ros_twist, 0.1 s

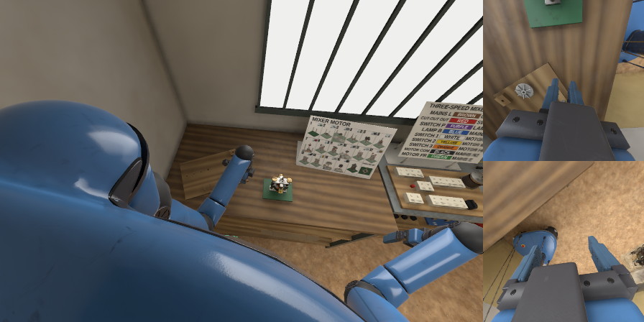R 452 -441 202, 0 0 -100, 0 -100 0, 94. L 442 222 111, 0 -1 -100, -99 -13 0, 22. Base. Head 30 58. Camera 90 34 921, 46 27 -85, 50 -87 0

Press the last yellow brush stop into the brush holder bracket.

right_twist: {linear: {x: 0.000, y: 0.000, z: 0.000}, angular: {x: 0.00, y: 0.00, z: 0.00}}
right_gripper: {position: 0.094}
left_twist: {linear: {x: -0.020, y: 0.105, z: -0.025}, angular: {x: 0.05, y: 0.05, z: 0.73}}
left_gripper: {position: 0.026}
cmd_vel: {linear: {x: 0.000, y: 0.000}, angular: {z: 0.00}}
head: {pan: 0.00, tilt: 0.00}
